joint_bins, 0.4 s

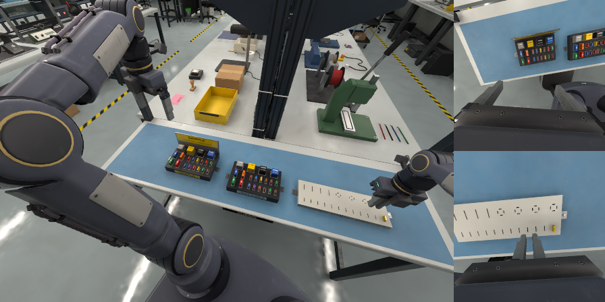R joints 22 34 30 88 -39 69 5, 508 -262 94, 0 0 -100, 27 -96 0, 12. L joints 9 -6 -14 77 -20 100 -28, 298 455 338, 0 0 -100, 0 -100 0, 110. Torso joints 479. Base. Camera 38 41 650, 56 34 -76, 52 -85 0

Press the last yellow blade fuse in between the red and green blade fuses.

148 143 117 116 123 114 102 28 128 128 128 128 128 128 128 255 128 128 128 128
